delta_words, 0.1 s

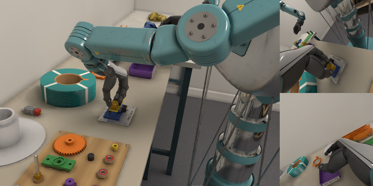R 130 263 1077, -63 39 -67, -72 2 69, 22, tips 15 21 124, 15 73 125, 6 44 74. L -41 379 664, 0 100 0, -58 0 -81, 28, tips 15 -26 124, 21 -69 125, 4 -69 125. Base. Camera 450, 4 46 88, 100 -9 0

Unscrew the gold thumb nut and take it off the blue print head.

R open 1t500500500i500500500m500500501 L down 6 tipaway 0 open 1t500502500i500500500m500500500 B500500500
